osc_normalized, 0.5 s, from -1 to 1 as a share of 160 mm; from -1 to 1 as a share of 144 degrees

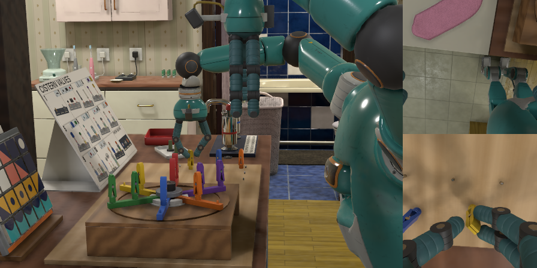R 480 -474 61, -1 0 -100, 100 6 -1, 10, tips 0 -15 145, 12 12 147, -12 14 147. L 344 296 324, 0 0 -100, 0 -100 0, 126, tips 0 75 145, 12 -74 147, -12 -74 147. Base. Camera 353 1223 466, 6 -98 -20, -100 -6 -2

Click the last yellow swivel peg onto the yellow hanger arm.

[0.000, 0.000, 0.000, 0.000, 0.000, 0.000, 1.00, 0.000, 0.050, -0.021, 0.000, -0.047, -0.021, 0.000, -0.043, -0.015, 0.000, 0.000, 0.000, 0.000, 0.000, 0.000, -1.00, 0.000, 0.000, 0.000, 0.000, 0.000, 0.000, 0.000, 0.000, 0.000, 0.000, 0.000, 0.000]
